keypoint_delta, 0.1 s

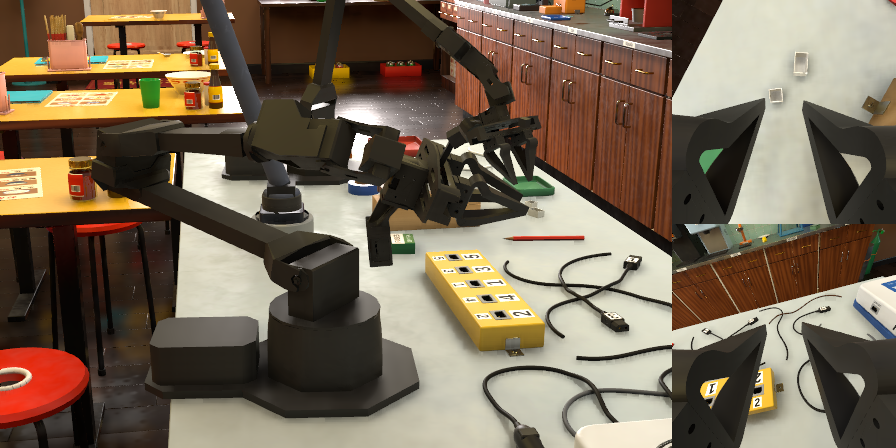R 187 274 958, 94 34 5, 1 13 -99, 32. L 329 415 1631, 28 89 -37, -83 3 -55, 34. Camera 1270, 0 29 96, 100 1 0

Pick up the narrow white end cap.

R500500500500499500500500500 L501508500498500500498500500
